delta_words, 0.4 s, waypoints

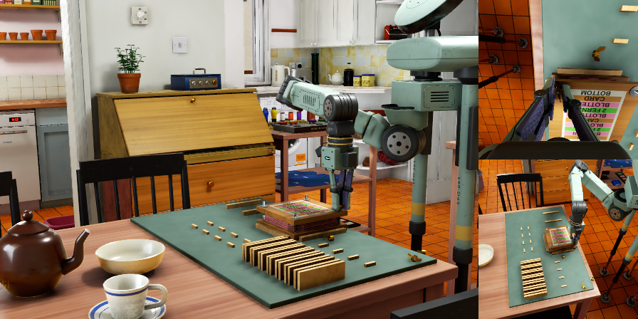R 254 362 1465, 0 100 0, -84 0 -54, 11. Base. Camera 1199, 0 16 99, 100 2 0

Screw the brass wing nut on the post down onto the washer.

R right 0 tipaway 0 open 18 B500500500
